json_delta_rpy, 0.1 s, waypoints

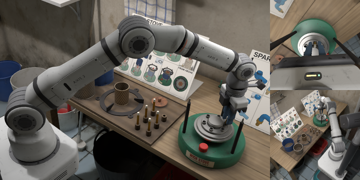R 585 -438 138, 1 0 -100, -59 -81 0, 20. Base. Camera -295 -703 884, 63 50 -60, 64 -76 4

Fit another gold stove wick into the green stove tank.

{"arm": {"position": {"x": 0.7, "y": 8.2, "z": 27.6}, "rotation": {"roll": 0.2, "pitch": 0.0, "yaw": 0.8}, "grip": 0.19}, "base": {"forward": 0.3, "left": 0.0, "turn_left": 0.0}}
